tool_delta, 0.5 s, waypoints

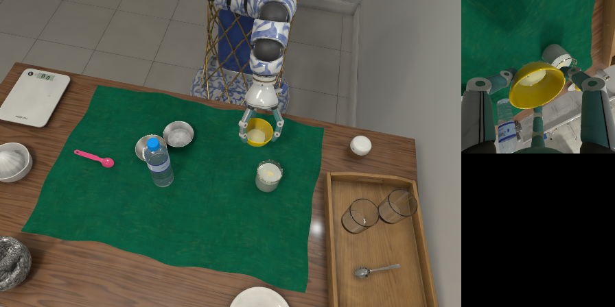R 115 850 531, -3 87 -50, 19 -48 -85, 78, tips 0 -46 148, 41 23 149, -41 24 149. Camera 986, 4 88 48, 100 -5 0

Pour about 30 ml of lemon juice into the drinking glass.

R604457517500524467486t500506499i487494498m513494498
